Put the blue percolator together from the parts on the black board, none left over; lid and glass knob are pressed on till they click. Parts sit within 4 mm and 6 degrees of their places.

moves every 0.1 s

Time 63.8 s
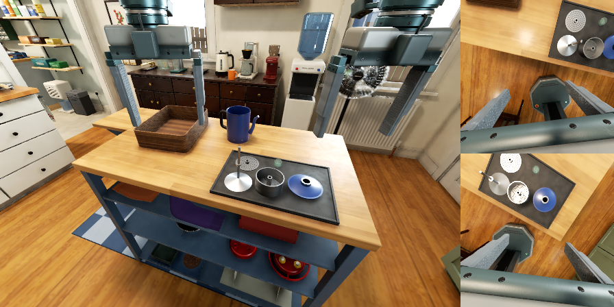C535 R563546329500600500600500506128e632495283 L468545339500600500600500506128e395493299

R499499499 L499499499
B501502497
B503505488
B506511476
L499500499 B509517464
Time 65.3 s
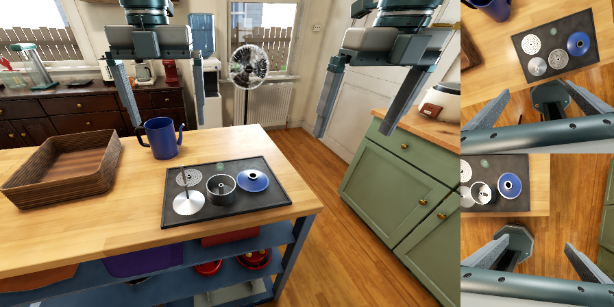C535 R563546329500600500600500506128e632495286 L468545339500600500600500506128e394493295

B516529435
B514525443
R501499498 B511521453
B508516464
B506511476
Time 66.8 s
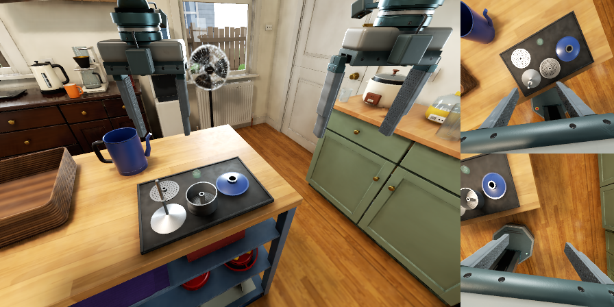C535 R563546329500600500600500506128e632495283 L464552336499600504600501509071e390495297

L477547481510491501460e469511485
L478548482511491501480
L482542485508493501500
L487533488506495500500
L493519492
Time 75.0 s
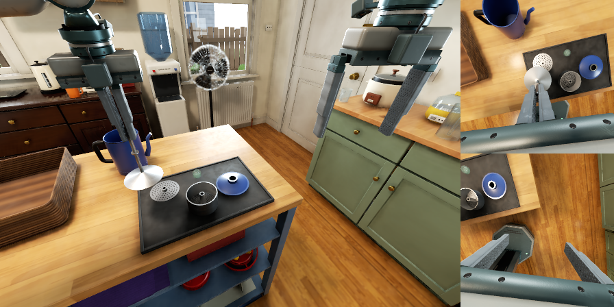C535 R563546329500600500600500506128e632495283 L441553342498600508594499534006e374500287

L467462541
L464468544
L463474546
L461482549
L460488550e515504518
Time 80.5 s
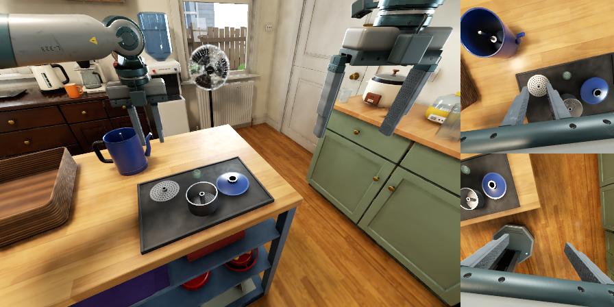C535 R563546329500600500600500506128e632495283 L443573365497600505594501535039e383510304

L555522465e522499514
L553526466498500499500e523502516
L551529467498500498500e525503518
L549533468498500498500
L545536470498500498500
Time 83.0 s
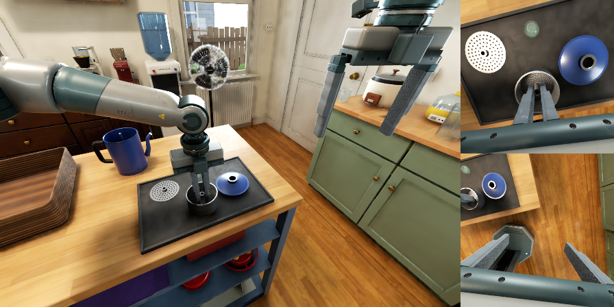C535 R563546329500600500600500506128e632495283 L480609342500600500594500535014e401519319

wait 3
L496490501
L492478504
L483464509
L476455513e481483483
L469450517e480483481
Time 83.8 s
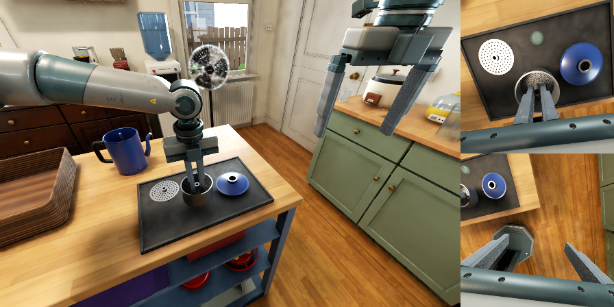C535 R563546329500600500600500506128e632495283 L477601344500600500594500535014e397515315

L466449520e480484481
L463451521e481488483
L461453523e483490484
L459456524e485492486
L457459525e487495488
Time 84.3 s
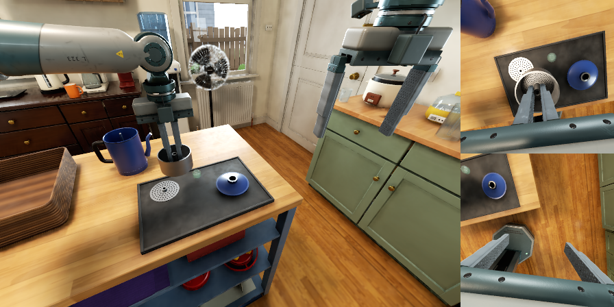C535 R563546329500600500600500506128e632495283 L460578355500600500594500535014e389509307

L455463526e489496490
L453467527e490498492
L451472529e492501494
L449476530e494503497
L447482532e496505500
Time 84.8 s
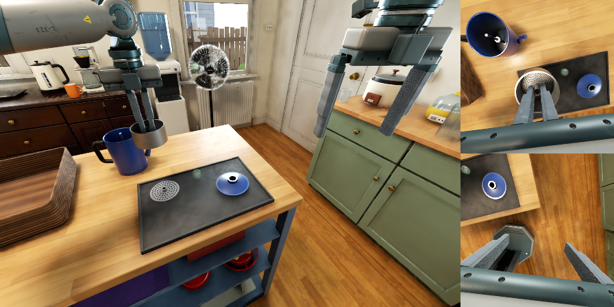C535 R563546329500600500600500506128e632495283 L440564367500600500594500535014e384508303

L446488532e497507502
L445496532e499510505
L445502533e501513508
L447509532e503515511
L450514531e504516512
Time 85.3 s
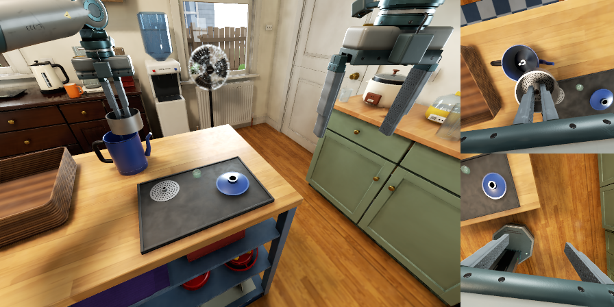C535 R563546329500600500600500506128e632495283 L416562382501600499594500535014e383512305

L459516525
L468514519
L482509511
L492504504
hold
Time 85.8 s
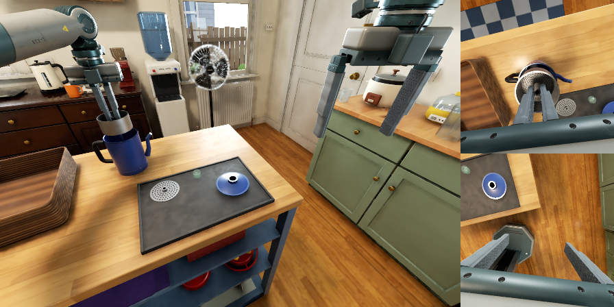C535 R563546328500600500600500506128e633495282 L403568389500600500594500535014e384517308

hold
hold
L501503499
L501507499
L501512499
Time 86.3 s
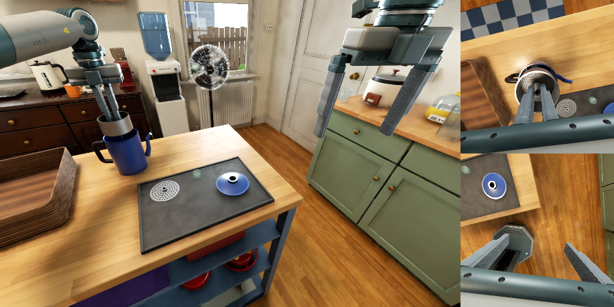C535 R563546328500600500600500506128e632495283 L403569390500600500594500535014e384518308

L501515499
L500521499
L500526499
L500533499
L500536498
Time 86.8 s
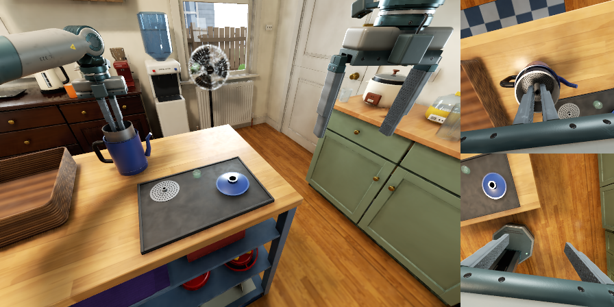C535 R563546329500600500600500506128e632495283 L403579390500600500594500535014e381522308

L500531499
L500523499
L500512499
hold
hold
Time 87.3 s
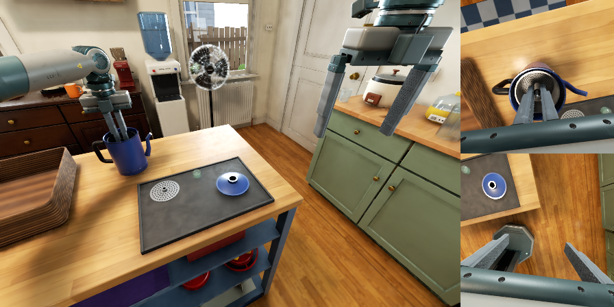C535 R563546328500600500600500506128e633495282 L403589390500600500594500535014e378527308

hold
L500500499
hold
hold
L500500499500500500526
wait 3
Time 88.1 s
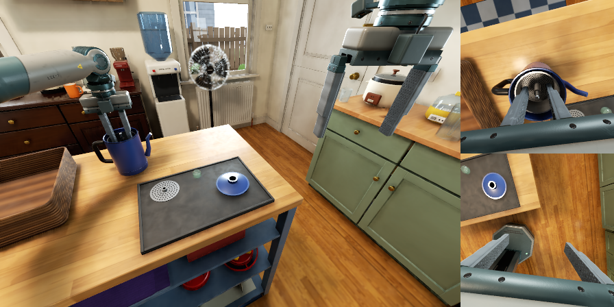C535 R563546328500600500600500506128e632495283 L403589390500600500594500535040e378527308

hold
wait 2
L500488498
L502476497e507488500
L508463493e509480498
L517458485
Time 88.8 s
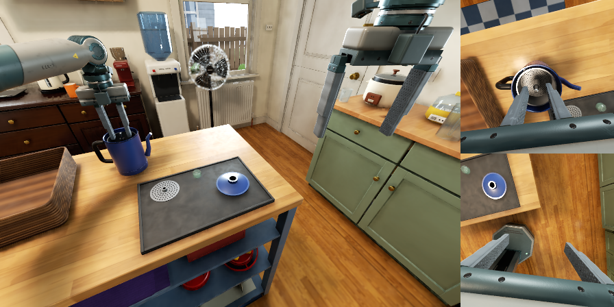C535 R563546328500600500600500506128e633495282 L405581389500600500594500535040e379523307

L529461475
L540469466
L547478461
L549485459
L550494458
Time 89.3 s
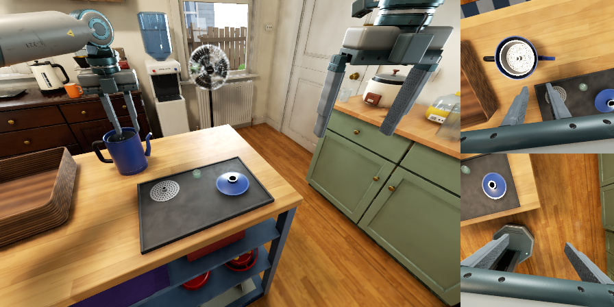C535 R563546329500600500600500506128e632495283 L423570374499600501594501535040e378515303

L550502458e501490495
L548516460e501496499
L544529463e501502502
L536543470e500512507
L528553477e499519510
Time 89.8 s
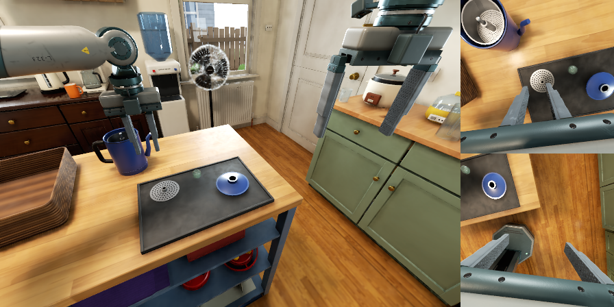C535 R563546329500600500600500506128e632495283 L441580359499600501594501535040e378513302

L519559484e499523512
L512561488e498526512
L506553493e498524510
L503541496
L501524498
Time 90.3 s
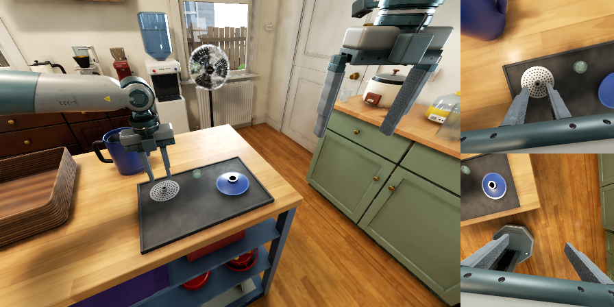C535 R563546329500600500600500506128e632495283 L446603355500600500594500535040e378522306

hold
hold
hold
L500510499
L500521499
L500528499
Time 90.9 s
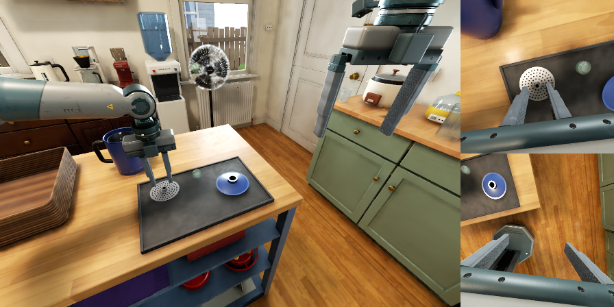C535 R563546329500600500600500506128e632495283 L446608356500600500594500535040e377526307

L500526500
L500517499
hold
hold
L500499499501500500460
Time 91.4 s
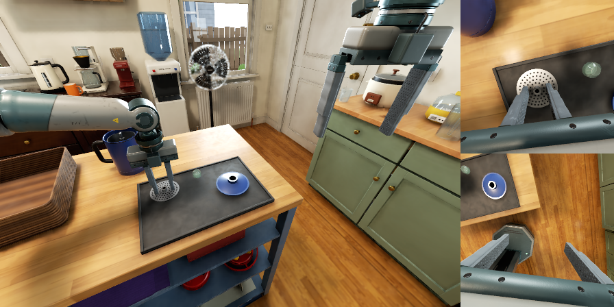C535 R563546329500600500600500506128e632495283 L446615355500600500594500535040e377529308

hold
hold
hold
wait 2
L500488499
L500475499e502487497
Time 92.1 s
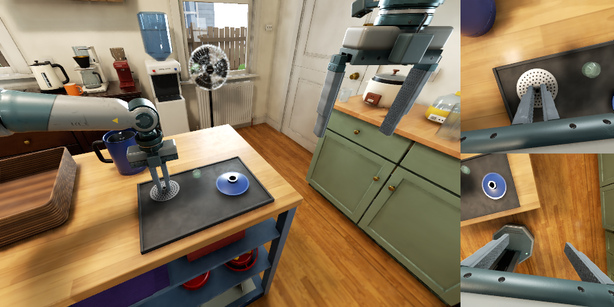C535 R563546329500600500600500506128e632495283 L446614355500600500594500535016e377529308

L499457500e502478493
L498445501e502474491
L496438502e503473490
L494435504499500500500e504473490
L489436507e505475491
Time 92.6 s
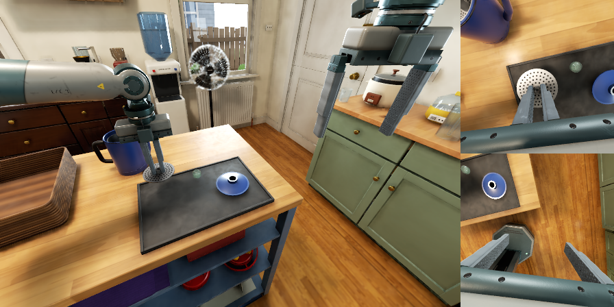C535 R563546329500600500600500506128e632495283 L445592357500600501594500535016e378518304

L484438512e505478492
L475446519e503484493
L466456525e502491496
L457472532e501499500
L452487537e501506504
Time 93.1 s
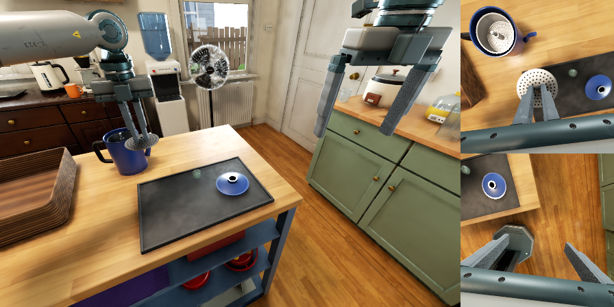C535 R563546329500600500600500506128e632495283 L433570366501600500594500535016e378512301

L450500539
L449507540
L450510539
L451512538
L458510532
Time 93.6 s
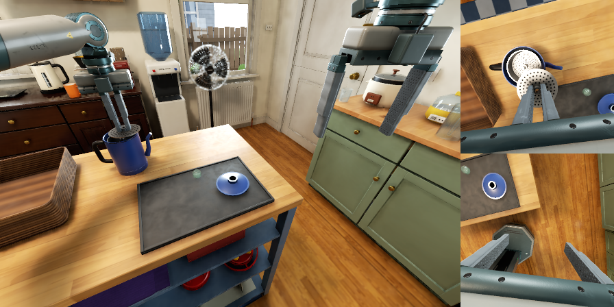C535 R563546329500600500600500506128e632495283 L412572383501600499594500535016e380518305

L468507525
L481504514
hold
L498500501
hold
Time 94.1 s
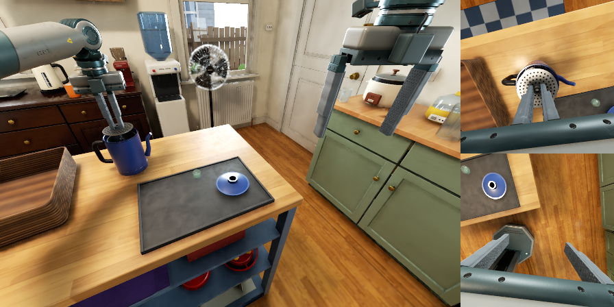C535 R563546328500600500600500506128e632495282 L403574390500600500594500535016e382520308

hold
L500504499
L500508499
L500513499
L500515499
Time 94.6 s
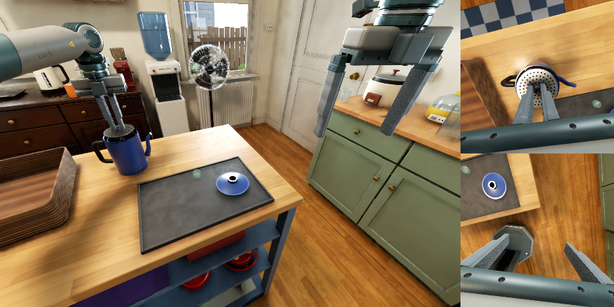C535 R563546329500600500600500506128e632495283 L403577390500600500594500535016e381522308

L500517499
L500516499e498506500
L500511499
hold
hold
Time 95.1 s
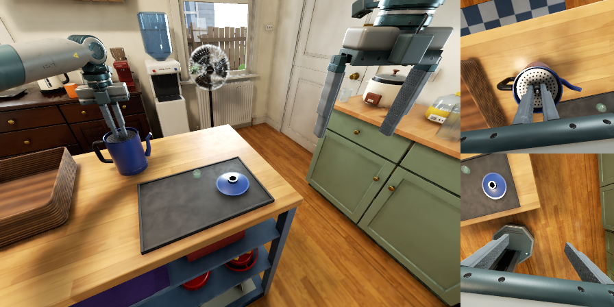C535 R563546328500600500600500506128e632495283 L403583390500600500594500535016e380524308

L501500499500500500540
L500500499500500500540
L500500499500500500540
hold
hold
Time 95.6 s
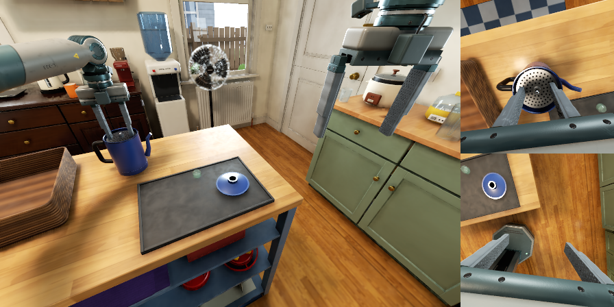C535 R563546329500600500600500506128e632495283 L403583390500600500594500535057e380524308

hold
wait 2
L502488498
L506478497
L523470493
L541472487
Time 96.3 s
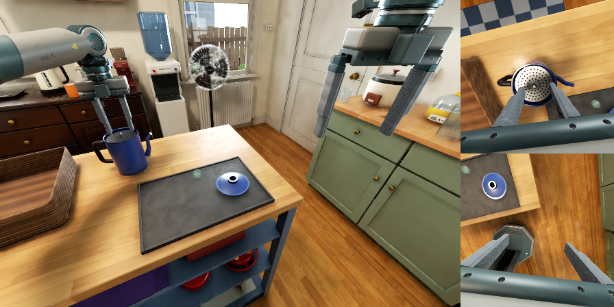C535 R563546328500600500600500506128e633495283 L408576389500600500594500535057e382521308

L556477483
L562483481e518484504
L564489481e520485505
L565494481
L565500481
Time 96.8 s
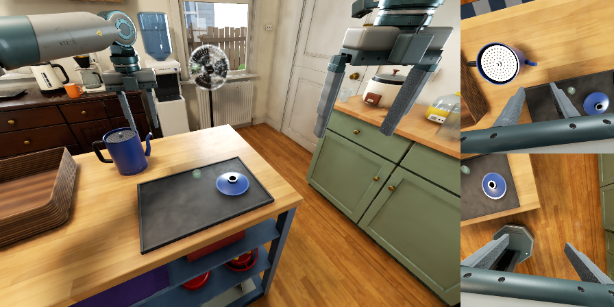C535 R563546329500600500600500506128e632495283 L434570382499600500594501535057e388514309

L565504481
L564509481
L563514481e527497513
L562518481e529499514
L561521482e531501514
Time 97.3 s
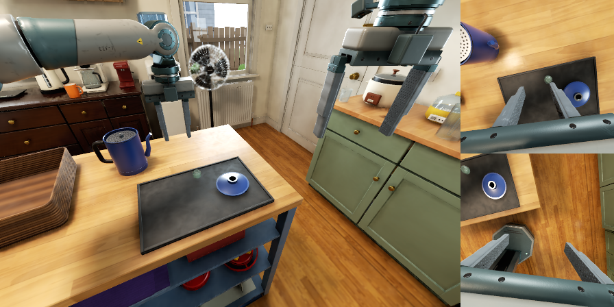C535 R563546329500600500600500506128e632495283 L462576374499600500594501535057e399512314

L560524482e532505516
L558527483e533507516
L557530483e535509517
L556533483e536513517
L554535483e537514516
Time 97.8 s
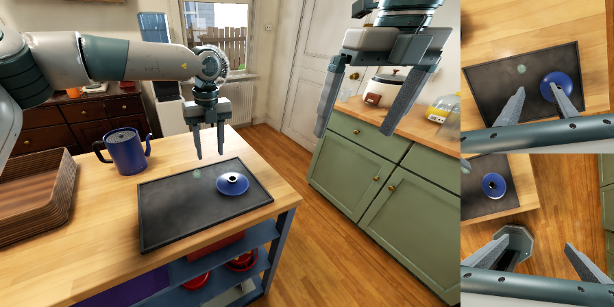C535 R563546329500600500600500506128e632495283 L488589367499600500594501535057e414514321

L551535484e537515515
L543531487
L533524490
L518514494
L507506496
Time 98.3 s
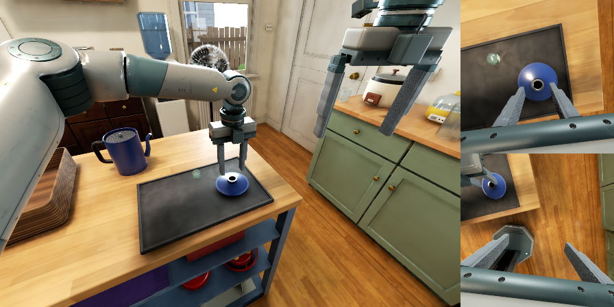C535 R562546328500600500600500506128e632495283 L503600362499600500594501535057e427519326

hold
L499499499
hold
L500501499
L499510499
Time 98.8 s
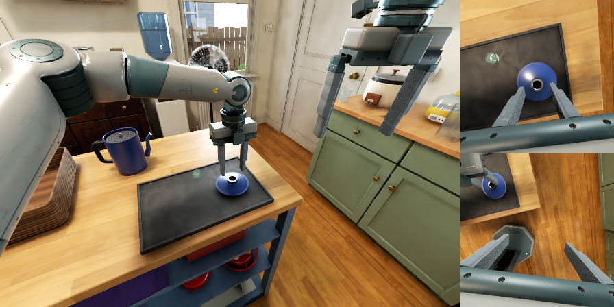C535 R563546329500600500600500506128e632495283 L503601362500600500594500535057e427519326

L499520499
L498526500
L499524500
L499516499
hold
